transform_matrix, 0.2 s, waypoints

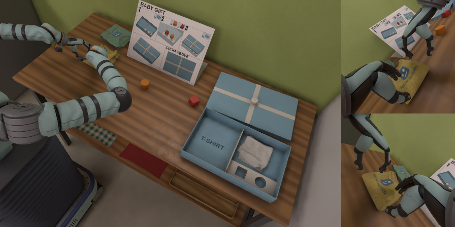R 593 -53 75, 7 22 -97, 92 35 15, 44, tips 13 11 104, 18 68 105, 3 67 105. L 587 52 74, 6 -23 -97, -91 40 -15, 44, tips 13 -11 104, 18 -67 105, 3 -68 105. Base. Camera -67 -749 994, 51 22 -83, 48 -88 7
right matrix: -0.376 0.924 0.073 0.593 0.910 0.353 0.219 -0.053 0.177 0.149 -0.973 0.075; gripper: 0.044; thumb: 0.013 0.011 0.104; index: 0.018 0.068 0.105; middle: 0.003 0.067 0.105
left matrix: -0.418 -0.906 0.062 0.587 -0.891 0.395 -0.225 0.052 0.180 -0.149 -0.972 0.074; gripper: 0.044; thumb: 0.013 -0.011 0.104; index: 0.018 -0.067 0.105; middle: 0.003 -0.068 0.105
base: 0.000 0.000 0.000

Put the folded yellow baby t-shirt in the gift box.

right matrix: -0.296 0.950 0.097 0.592 0.934 0.267 0.235 -0.046 0.198 0.160 -0.967 0.067
left matrix: -0.380 -0.921 0.080 0.591 -0.905 0.353 -0.237 0.053 0.190 -0.162 -0.968 0.066
